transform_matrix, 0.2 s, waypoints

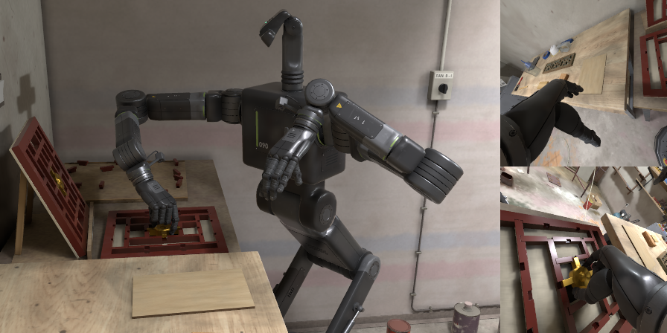R 404 -111 879, 1 1 -100, -18 98 0, 28, tips 15 17 124, 15 76 125, 6 45 62, -10 43 56, -22 42 51. L 338 255 1081, 0 0 -100, -100 0 0, 96, tips 15 12 123, 21 -106 124, 4 -106 125, -13 -107 122, -28 -104 102. Base. Camera 1240 1021 1497, -69 -66 -30, -70 72 2
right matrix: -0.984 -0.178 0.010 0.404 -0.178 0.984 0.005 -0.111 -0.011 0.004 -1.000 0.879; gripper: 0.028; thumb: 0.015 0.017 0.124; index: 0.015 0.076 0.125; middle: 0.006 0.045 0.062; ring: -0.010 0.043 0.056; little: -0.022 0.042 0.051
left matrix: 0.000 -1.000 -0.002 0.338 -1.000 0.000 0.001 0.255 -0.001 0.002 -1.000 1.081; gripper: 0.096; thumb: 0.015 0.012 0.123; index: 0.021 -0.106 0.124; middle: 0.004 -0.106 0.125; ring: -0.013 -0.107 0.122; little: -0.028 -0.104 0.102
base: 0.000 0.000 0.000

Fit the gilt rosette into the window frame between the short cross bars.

right matrix: -0.995 -0.100 0.010 0.404 -0.100 0.995 0.004 -0.111 -0.010 0.003 -1.000 0.878; gripper: 0.013; thumb: 0.016 0.039 0.119; index: 0.018 0.054 0.120; ring: -0.010 0.044 0.055
left matrix: 0.000 -1.000 -0.001 0.338 -1.000 0.000 0.001 0.255 -0.001 0.001 -1.000 1.081
